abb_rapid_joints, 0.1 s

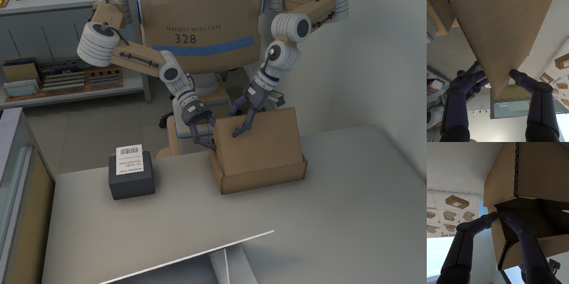R joints 102 11 -121 118 -37 -67 63, 486 -30 101, 82 36 -45, -40 92 0, 0, tips 0 -7 144, 0 5 146. L joints 110 15 -101 76 -55 28 -17, 486 22 167, 5 -53 -84, 100 2 4, 43, tips 0 29 145, 0 -31 146. Torso joints 382. Base. Camera 1261 -153 832, -73 11 -67, 17 99 -2
T_ROB_R: MoveAbsJ [102.2,11.0,-120.5,117.9,-36.6,-66.5,63.1], vmax, fine, tool0;
T_ROB_R: g_MoveTo 0.0;
T_ROB_R: Set_thumb [0.0,-7.1,144.0];
T_ROB_R: Set_index [0.0,5.4,145.9];
T_ROB_L: MoveAbsJ [110.4,15.0,-100.7,76.1,-54.7,27.6,-16.5], vmax, fine, tool0;
T_ROB_L: g_MoveTo 43.3;
T_ROB_L: Set_thumb [0.0,29.1,145.4];
T_ROB_L: Set_index [0.0,-30.8,146.1];
Set_torso [381.8];
Set_base [0.0,0.0,0.0];

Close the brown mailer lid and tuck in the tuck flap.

T_ROB_R: MoveAbsJ [102.4,11.3,-119.9,117.9,-37.4,-65.9,63.4], vmax, fine, tool0;
T_ROB_R: Set_thumb [0.0,15.9,131.7];
T_ROB_R: Set_index [0.0,-37.6,106.9];
T_ROB_L: MoveAbsJ [110.0,15.0,-100.8,76.2,-54.7,27.3,-16.3], vmax, fine, tool0;
T_ROB_L: g_MoveTo 42.7;
T_ROB_L: Set_thumb [0.0,28.3,145.7];
T_ROB_L: Set_index [0.0,-30.6,146.6];
Set_base [0.1,0.0,0.0];
